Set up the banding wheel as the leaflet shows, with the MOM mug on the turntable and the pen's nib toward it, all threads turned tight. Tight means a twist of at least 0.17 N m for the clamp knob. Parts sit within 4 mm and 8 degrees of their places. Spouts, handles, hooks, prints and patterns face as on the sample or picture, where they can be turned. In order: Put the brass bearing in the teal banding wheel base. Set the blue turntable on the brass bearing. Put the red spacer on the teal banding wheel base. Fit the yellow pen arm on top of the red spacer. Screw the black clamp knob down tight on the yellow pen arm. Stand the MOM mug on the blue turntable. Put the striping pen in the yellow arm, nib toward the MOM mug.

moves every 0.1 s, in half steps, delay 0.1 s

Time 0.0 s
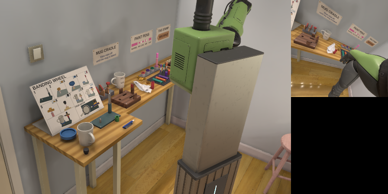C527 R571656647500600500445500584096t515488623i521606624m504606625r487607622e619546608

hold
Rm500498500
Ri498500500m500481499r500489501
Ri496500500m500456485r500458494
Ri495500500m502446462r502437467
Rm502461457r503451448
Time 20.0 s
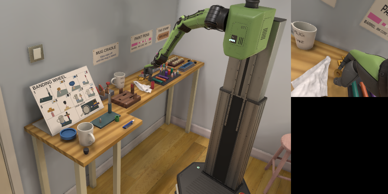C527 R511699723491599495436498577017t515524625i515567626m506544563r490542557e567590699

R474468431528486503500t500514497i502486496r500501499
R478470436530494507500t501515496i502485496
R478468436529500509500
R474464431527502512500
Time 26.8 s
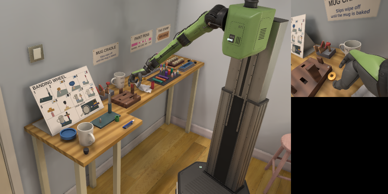C527 R487700689479579443408504539030t515516624i515578625m506544574r490540566e569611692

R483540470501516504500
R484538472501514504500
R488532477501510502500
R490524482503508501500
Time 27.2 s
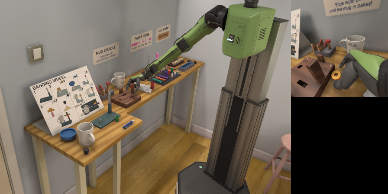C527 R484708682471579445413502549030t515516624i515578625m506544574r490540566e569619684

R494514489
hold
R502504499500500500500
hold
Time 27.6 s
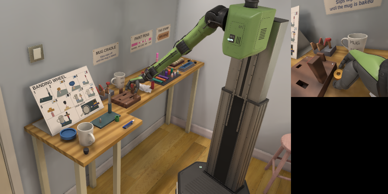C527 R483710681469579447414500551030t515516624i515578625m506544574r490540566e568622681

Rt500500501
Rt500504500i500496500
Ri500495500
Rt499505500
Rt499504500i500495500
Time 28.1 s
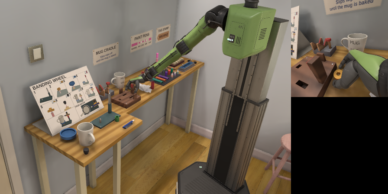C527 R482710681469579447414500551027t516518624i515576625m506544574r490540566e567622680

Rt499504500i500495500
Rt499504500i500495500
Rt499504500i499495500
Rt499504500i499494500
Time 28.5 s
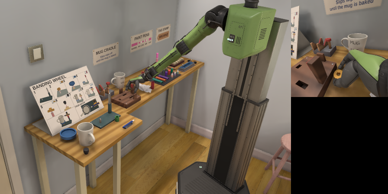C527 R482710681469579447414500551022t516521624i516573626m506544574r490540566e567622680

Rt499505500i500494500
Rt499505500i500492499
Rt499505500i500491499
Rt499504499i500493498
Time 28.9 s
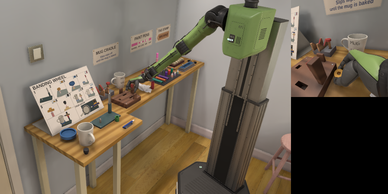C527 R482710681469579447414500551017t516525625i515570626m506544574r490540566e567622680

Rt500509497i501488497m500500498r500500498
Rt501514496i502483495m500500497r500500497
Rm500500497r500500497
Rm500500497r500500497
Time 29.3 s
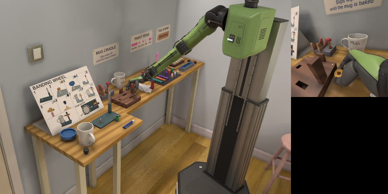C527 R482710681469579447414500551015t516526624i515569626m507544572r490540564e567622680

Rm500500497r500500497
hold
R504502499m500500497r500500497
R504490501499496498500
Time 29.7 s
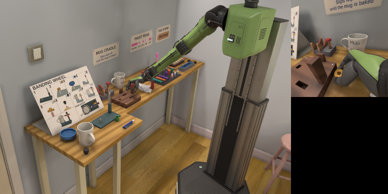C527 R482710681469579447414500551015t516527624i515568625m507544568r490540560e567622680

R503478501499492498500t500514496m500500497r500501497
R501464502499490498500t500512497i502487497m500500497
R500462500499490498500t500508498i501492498m500500497
R500476500t500509498i501490498m500501498r500501499
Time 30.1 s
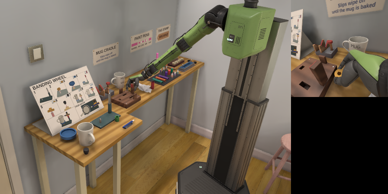C527 R482705681472579445411501546015t515526624i515568625m507544564r490541557e568618685

R499490498t501511497i501489497
R499498498t501513497i502487497r500501499
Rt501514497i502486497r500501499
Rt501515496i502485496
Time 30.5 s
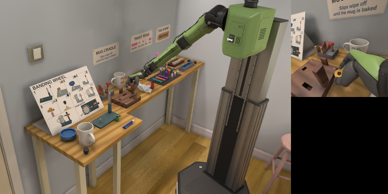C527 R482703681474579445411502545016t515526624i515568625m507545563r490542556e568615688

hold
R501486502498494501500
R499466503496488501500
R497440503496480499500
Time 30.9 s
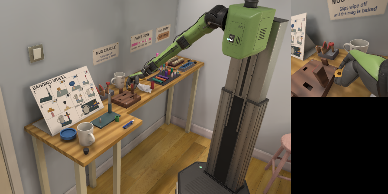C527 R482701681475578443409502542015t515526624i515568625m507545563r490543555e568615688

R496418501496472495500
R481414494500476494500
R456424481504492494500
R439444474508508499500
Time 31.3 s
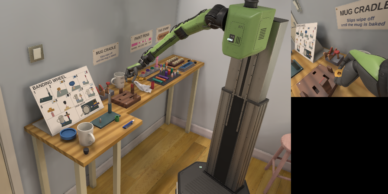C527 R480685681487578439404505528015t515526624i515568625m507545563r490543555e564600696

R436466473510522505500
R443480475510530509500
R450484477510534509500
R457482479510534509500
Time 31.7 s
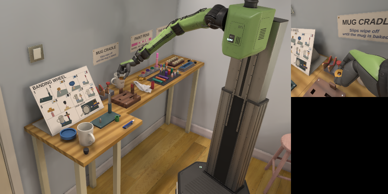C527 R466678675475582448410499543015t515526624i515568625m507545563r490543555e558594696

R459478480510534509500
R464476481508534510500
R469474483507534508500
R473470484504534507500
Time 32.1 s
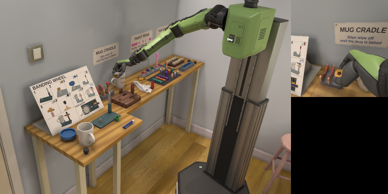C527 R457674672458582462424490564015t515526624i515568625m507545563r490543555e556597693

R476466485503534508500
R478464484502534506500
R482464485502534506500
R484462484499534504500
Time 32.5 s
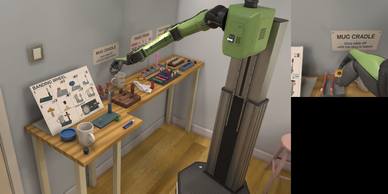C527 R452667669446580476443486581015t515526624i515568625m507545563r490543555e554602689

R487460486497536503500
R486456484495536504500
R488456483492534503500
R492456484492534503500
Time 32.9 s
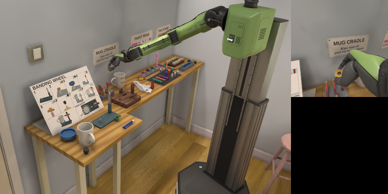C527 R449658666439578489466487593015t515526624i515568625m507545563r490543555e551608683

R494454483490534501500
R496464487492526501500
R497482492
hold
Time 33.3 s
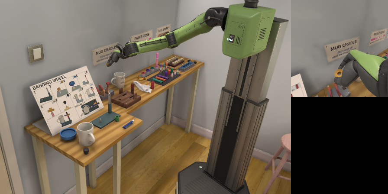C527 R447650663437578497486492599015t515526624i515568625m507545563r490543555e546611675

hold
R503500501500500500500
hold
B500500504
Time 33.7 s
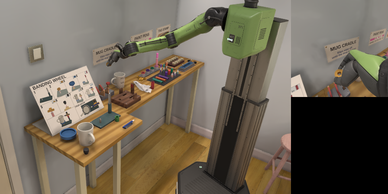C527 R447650664437578497486492599015t515526624i515568625m507545563r490543555e546611675

R500498500 B500500515
B500500532
R499498496 B500500548
B500500560
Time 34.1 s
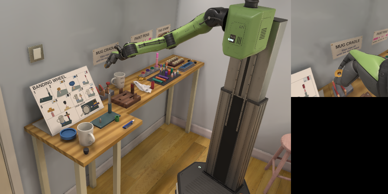C527 R444650652437577493480492598015t515526624i515568625m507545563r490543555e543611671

B500500568
R501498497 B500500571
B500500569
B500500563
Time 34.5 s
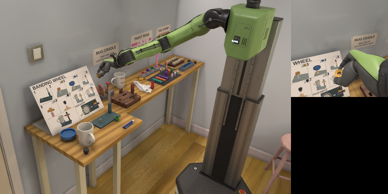C527 R439650612440578481461492592015t515526624i515568625m507545563r490543555e532611651

B500500553
B500500540
R501500502 B500500524
R501500504
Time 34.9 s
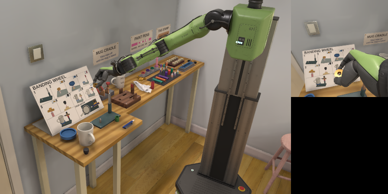C527 R440650583443578473448492585015t515526624i515568625m507545563r490543555e527611634

R499500504
hold
hold
hold
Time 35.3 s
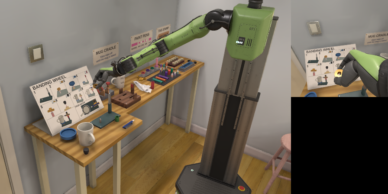C527 R440650582443578472448492585015t515526624i515568625m507545563r490543555e526611632

hold
R502504499
R501514502e500514500
R500526500e500528500
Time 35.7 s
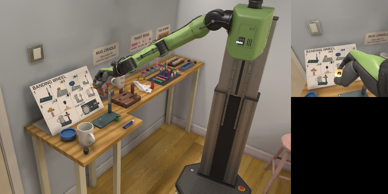C527 R440651582443578472448493585015t515526624i515568625m507545563r490543555e526611632

R499536498e500540500
R499546498e500544500
R502556499e502548499
R502554499e502548499
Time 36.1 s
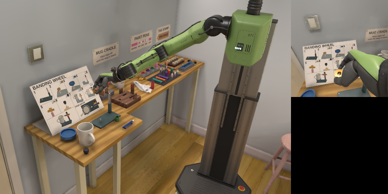C527 R440660583443578472448492585015t515526624i515568625m507545563r490543555e526618632

R501548497e502546499
R499544498e500546500
R501544497e500544500
R502546499e500546500
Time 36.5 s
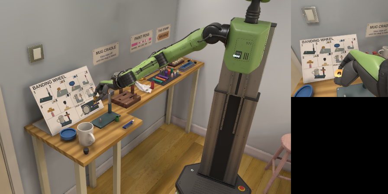C527 R440670583444578472448493585015t515526624i515568625m507545563r490543555e527629632

R502546499e500546500
R499546498e499546498
R499546498e499546498
R499546498e500546500
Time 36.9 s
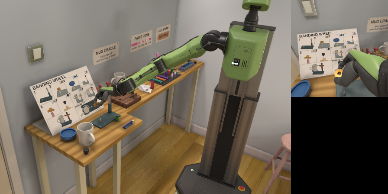C527 R440680583444578472448493585015t515526624i515568625m507545563r490543555e527639632

R502544499e500544500
R502544499e500546500
R500544500e500544500
R499538498e498542501
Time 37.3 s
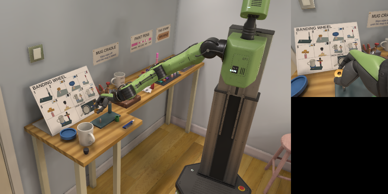C527 R441690583444578472448493585015t515526624i515568625m507545563r490543555e527649632

R499526498e498534501
R502512499e498518501
hold
hold
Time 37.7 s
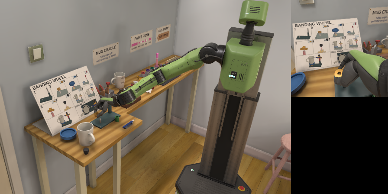C527 R440695582443578472448492585015t515526624i515568625m507545563r490543555e526656632

hold
hold
R506500500497512497500
R515498501492524494500
R519496500492528494500
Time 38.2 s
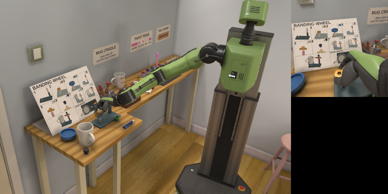C527 R441695583443578474451493587015t515526624i515568625m507545563r490543555e526656631

R519500500492526494500
R513514500494514496500
R506528500497500497500
R503522501
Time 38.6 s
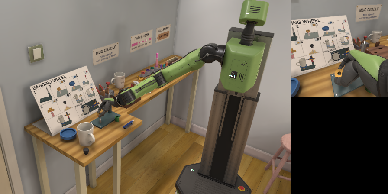C527 R444696583442579479466500594015t515526624i515568625m507545563r490543555e527659627

R501508502
hold
hold
R502508499501492502500
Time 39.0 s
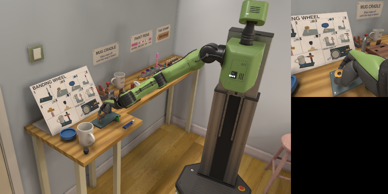C527 R445699583443579477464501593015t515526624i515568625m507545563r490543555e528659627

R503516501503484503500
R501522504503484501500
R500520500500488500500
R502522499500490500500
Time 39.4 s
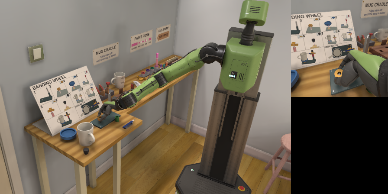C527 R445702583444578473456499590015t515526624i515568625m507545563r490543555e528659630

R500522500500490500500
R501520502500490500500
R502514499500492500500
R502508499
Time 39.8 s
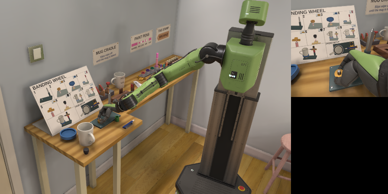C527 R445707583446578469449499586015t515527624i515568625m507545563r490543555e530660632

hold
hold
Rt500511497i502489497
Rt500504499i501496499
Rt500499500i500501500
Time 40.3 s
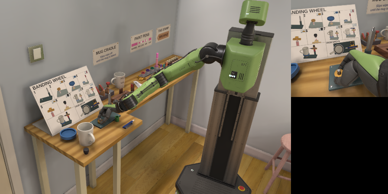C527 R445707583447579469449499586015t516527624i515568625m507545563r490543555e530660633

R500500500t500498500i500502500
Rt500497500i500503500
Rt500496500i500504500
Rt499491500i499508500m500499505r500498504
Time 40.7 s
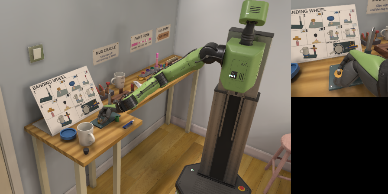C527 R445707583447579469449499586019t516524624i515571625m507545563r490543555e530660633

Rt499490500i500508500m500499506r500499505
Rt499491500i500507500m500500506r500500506
Rt499494500i500503500m500500506r500499506
R502498499i500499500m500500505
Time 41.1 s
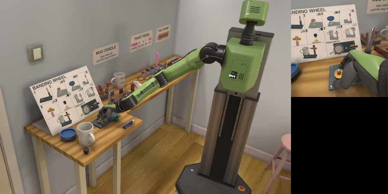C527 R445707583447579469449499586033t516514624i515580625m507544569r490542561e530660633

R510486505501502502500i500497500r500499503
R520470510504508505500t499500500
R526454514506514504500t500503500m500500501r500500501
R524446515508520504500t500504500
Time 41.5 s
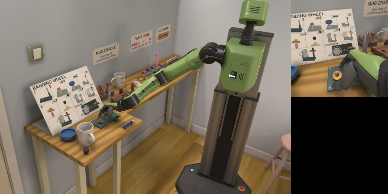C527 R448703584444578472452497588034t515512624i515578625m507544574r490541565e530659635

R512442511510526499500
R500442506512528492500
R489438504512526485500
R481432506513522483500
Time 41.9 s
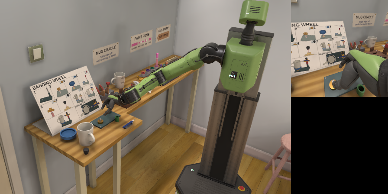C527 R449691587443581488468492594031t515515624i515578625m507544574r490540566e527657631

R480432509513514481500
R482438508511508482500
R489462506
R497486503
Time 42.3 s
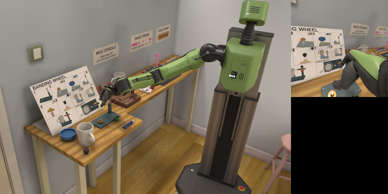C527 R446678589453588500476488596030t515516624i515578625m507544574r490540566e521652621

hold
R501500502500500500500
hold
hold
Rt500497501i501504501m499500504
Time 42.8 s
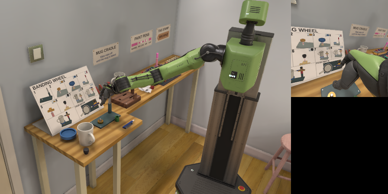C527 R446677589454589500476487596030t515516624i515578625m507544574r490540566e521651621

Rt500489502i503514502m498505523
Rt500480500i505519500m498522541
Rt500478498i505518498m501554543
Rt500483497i503512498m503553527
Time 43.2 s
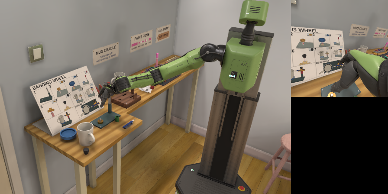C527 R446677589454589500476487596060t515500625i520595627m506556609r490540566e521651621

Rt500491498i503508498m501537507
Rm500516500
hold
hold
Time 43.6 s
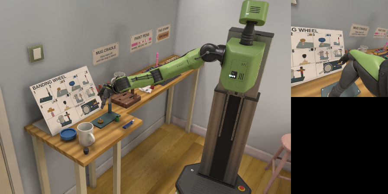C527 R446677589454589500476487596096t515488623i523605624m506605626r490540566e521651621

hold
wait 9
B504500496
B515500486
R499500498 B531499470
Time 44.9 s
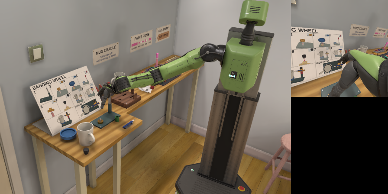C527 R445677590454589500477488596096t515487623i523605624m506606626r490540566e520651620

R497502497 B545498456
B553498448
B556497447
R501500502500500500500 B552498450
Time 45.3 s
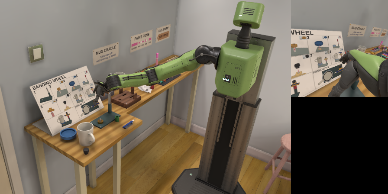C527 R435677598454589507489487599096t515487623i523605624m506606626r490540566e514651619

B543498458
B529499472
B514499487
R504496501 B510500504
